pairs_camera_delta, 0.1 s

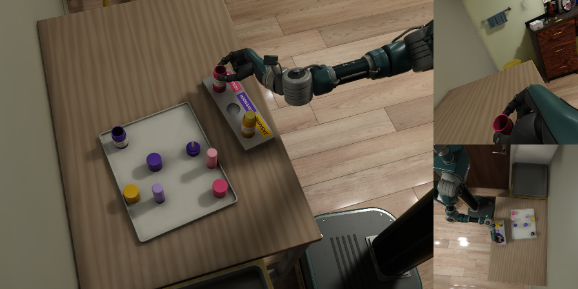R 15 -194 1207, -88 22 43, 1 -89 46, 15, tips 16 26 124, 15 69 125, 6 45 64, -10 42 58, -22 41 52. Camera 1896, 2 -46 -89

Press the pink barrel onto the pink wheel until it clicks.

position x=+1 y=+0 z=+1 rotation rx=-0.1 ry=+0.1 rz=+0.1 grip=-15 thumb thumb_x=+1 thumb_y=+17 thumb_z=-4 index index_x=+2 index_y=-16 index_z=-4 middle middle_x=+0 middle_y=+0 middle_z=+1 ring ring_x=+0 ring_y=+0 ring_z=+0 little little_x=+1 little_y=+0 little_z=+1
